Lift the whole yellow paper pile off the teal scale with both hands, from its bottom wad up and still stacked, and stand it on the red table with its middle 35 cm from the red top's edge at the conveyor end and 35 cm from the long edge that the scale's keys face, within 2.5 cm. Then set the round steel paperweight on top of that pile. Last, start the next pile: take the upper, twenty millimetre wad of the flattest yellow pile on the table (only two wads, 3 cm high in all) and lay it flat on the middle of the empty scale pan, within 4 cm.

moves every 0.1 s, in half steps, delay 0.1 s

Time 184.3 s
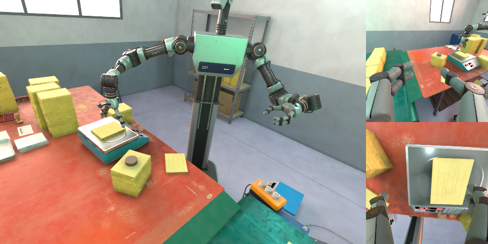C530 R412646493499600497417501556126t500415640i512584640m488584641e424575573 L609597448409524467466501594054t500536646i512465646m488465647e663608543

hold
hold
hold
hold
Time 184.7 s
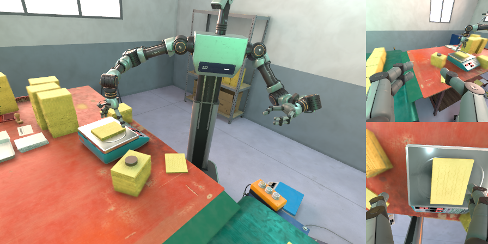C530 R412646493499600497417501556126t500415640i512584640m488584641e424575573 L609597448409524467466501594054t500536646i512465646m488465647e663608543

done
